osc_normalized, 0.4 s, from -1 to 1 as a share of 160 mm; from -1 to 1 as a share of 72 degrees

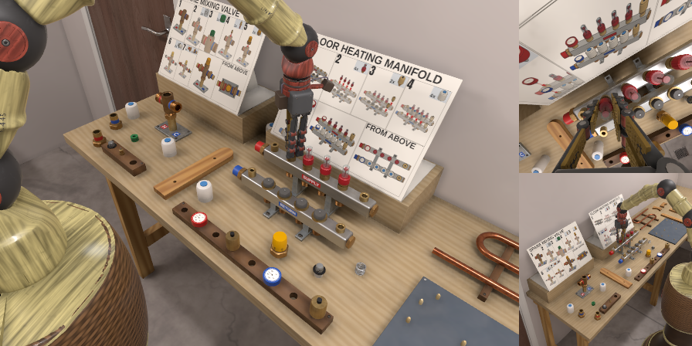R 592 -322 150, 0 0 -100, -75 -66 0, 25. Base. Camera -201 -558 760, 70 29 -65, 38 -92 0

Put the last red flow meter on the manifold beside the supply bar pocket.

[-0.001, 0.002, -0.009, 0.002, 0.004, -0.708, 1.00, 0.000, 0.000, 0.000]
